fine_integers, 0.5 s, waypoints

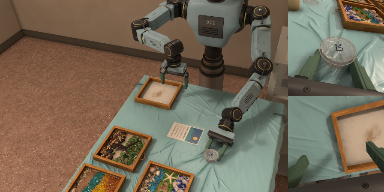R 502 -68 123, 0 0 -100, 0 -100 0, 110. L 785 206 15, 91 -16 -37, -18 -98 -2, 52. Camera 1664 377 1124, -67 -36 -65, -41 91 -8
50239,-6810,12288,-31412,8,-4,11000,78454,20613,1484,25195,-2450,17104,5224

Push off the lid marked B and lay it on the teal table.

50229,-6807,12887,-31412,8,-2,11000,78478,20607,1988,25154,-2463,17158,4450
